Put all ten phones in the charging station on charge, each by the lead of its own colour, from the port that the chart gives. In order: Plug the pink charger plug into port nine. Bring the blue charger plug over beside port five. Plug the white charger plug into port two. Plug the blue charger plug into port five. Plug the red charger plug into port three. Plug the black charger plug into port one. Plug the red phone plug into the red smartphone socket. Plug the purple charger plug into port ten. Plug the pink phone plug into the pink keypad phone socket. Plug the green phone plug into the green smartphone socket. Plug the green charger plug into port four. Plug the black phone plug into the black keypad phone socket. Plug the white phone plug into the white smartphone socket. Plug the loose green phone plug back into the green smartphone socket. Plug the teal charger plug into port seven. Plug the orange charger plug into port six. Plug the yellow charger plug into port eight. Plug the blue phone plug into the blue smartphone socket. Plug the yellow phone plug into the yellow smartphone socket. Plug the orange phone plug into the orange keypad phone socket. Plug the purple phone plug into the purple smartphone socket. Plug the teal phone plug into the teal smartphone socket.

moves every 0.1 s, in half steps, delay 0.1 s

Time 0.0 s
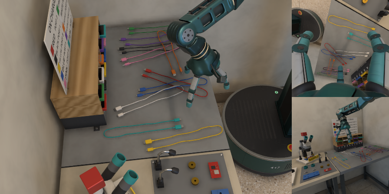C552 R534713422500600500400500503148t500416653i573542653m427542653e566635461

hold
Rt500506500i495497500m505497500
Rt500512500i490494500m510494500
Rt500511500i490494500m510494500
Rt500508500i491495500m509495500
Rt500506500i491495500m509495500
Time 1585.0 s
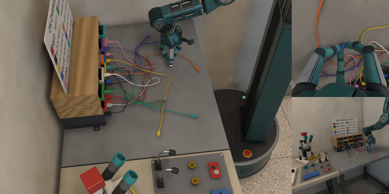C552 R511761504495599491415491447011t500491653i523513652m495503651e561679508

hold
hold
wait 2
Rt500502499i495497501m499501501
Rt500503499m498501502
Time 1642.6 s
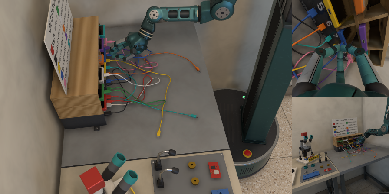C552 R451746500412547498468444576002t500491653i508504652m491505653e561699511

R492496500
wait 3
R489498501
hold
hold
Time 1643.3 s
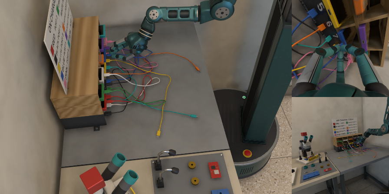C552 R451746500412547498468444576002t500491653i508504652m491505653e561699511

hold
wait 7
R487498501
hold
R487498501
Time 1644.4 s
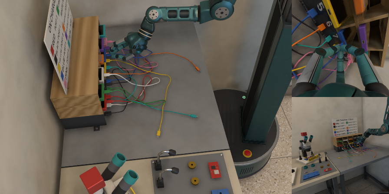C552 R451746500412547498468444576002t500491653i508504652m491505653e560699511

R487500501
hold
R486498498
R486496498
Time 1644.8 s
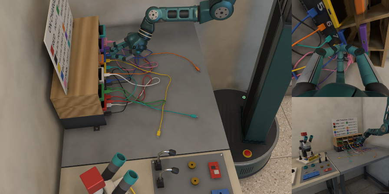C552 R450746500412547498468444576002t500491653i508504652m491505653e560699511

R485494500
hold
R489498501
hold
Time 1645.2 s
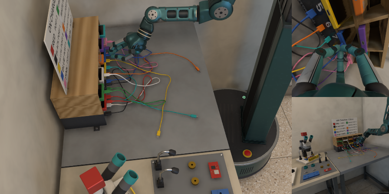C552 R450746500412547498468444576002t500491653i508504652m491505653e560699511

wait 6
R489498501
R487496501
hold
R487498501
hold
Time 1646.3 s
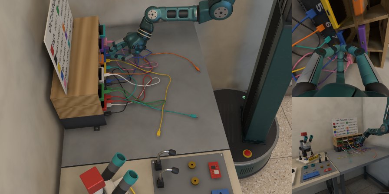C552 R450746500412547498468444576002t500491653i508504652m491505653e560699511

R485500500
hold
R485498500
hold
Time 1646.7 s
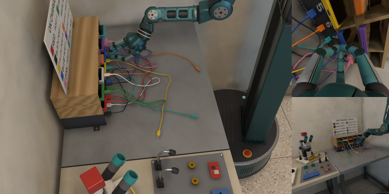C552 R450746500412547498468444576002t500491653i508504652m491505653e559699511

R484496500
hold
Rt500501499
hold
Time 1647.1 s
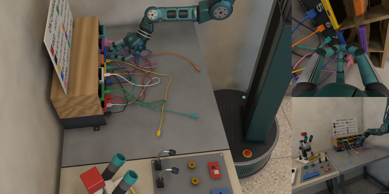C552 R450746500412547498468444576002t500491653i508504652m491505653e559699511

Rt500502498
Rt500504497
Rt500506497
Rt500508498
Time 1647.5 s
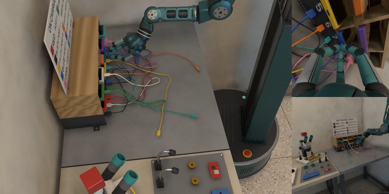C552 R449746500412547498468444577002t500490652i508504652m492505652e559699511

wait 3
R484496500t500502499
R483496501t500502498
Rt500504497
Rt500505497
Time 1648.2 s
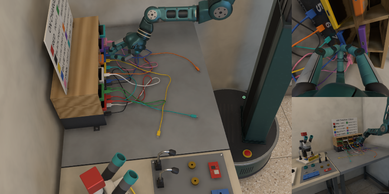C552 R449746500412547498468444577002t500490653i508504652m492505653e559699511

R484498500t500507497
Rt500509497
hold
R484496500
hold
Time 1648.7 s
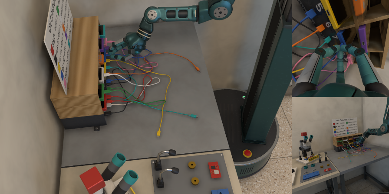C552 R449746500412547498468444577002t500491653i508504652m491505653e559699511

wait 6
R487498501t500495500i504503500m496502500
R491498502t500488499i509505500m490506499
R498500501t500487499m489506499
R506502502t500489499m492505500
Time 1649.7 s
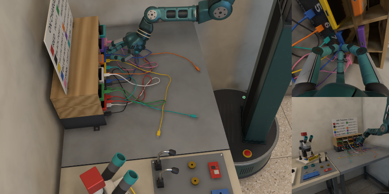C552 R449746500411546498469444576022t500479652i515509652m483510652e559699511

R510502501t500498500m498501501
R508500500t500502501m501499501
R515500500t500504501
R522498502
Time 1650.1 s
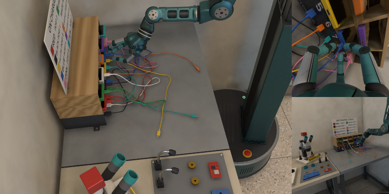C552 R451746500411546498469444576024t500479652i516509652m482510653e561699511

R530492504
R534488503
R527490501
hold
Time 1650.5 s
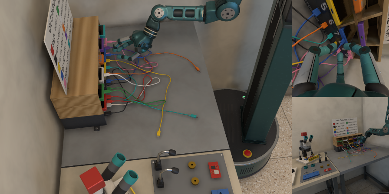C552 R457744501412547498469444576022t500481653i516510652m483510653e568700511

R500500500
hold
hold
hold
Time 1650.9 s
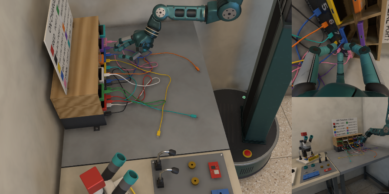C552 R457744501411546498469444576022t500481653i516510652m483510653e568700511

hold
hold
hold
hold
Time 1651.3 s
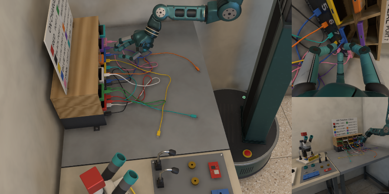C552 R457744501411546498469444576022t500481653i516510652m483510653e568700511

hold
R526488495
R550478485
R552482455497496503500
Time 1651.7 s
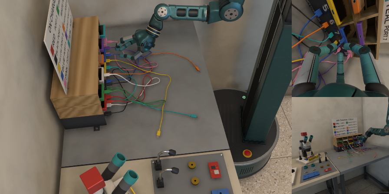C552 R464741498411546497468444576022t500481653i516510652m483510653e574701510

R538494424492492506500
R516512407488492505500
R491530408484496504500
R462546427484502500500
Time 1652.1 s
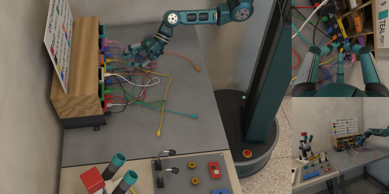C552 R465745479410543490467450580022t500481653i516510652m483510653e577701510

R443556451487506494500
R439552472492506492500
R449544488496504493500
R470524496499502496500
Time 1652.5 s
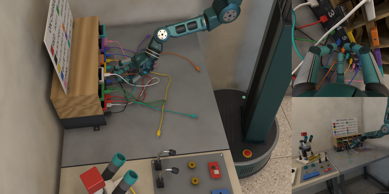C552 R455754474412546492469455584022t500481653i516510652m483510653e562699506

hold
hold
hold
hold
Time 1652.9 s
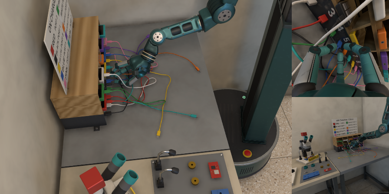C552 R454755474412547492469455584022t500481653i516510652m483510653e560699506

hold
hold
hold
hold
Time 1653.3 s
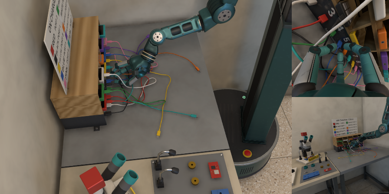C552 R453755474412547492469455584022t500481653i516510652m483510653e560699506

hold
hold
hold
hold
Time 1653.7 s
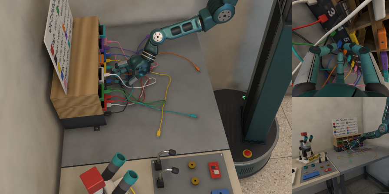C552 R453755474412547492469455584022t500481653i516510652m483510653e560699506

hold
hold
hold
hold
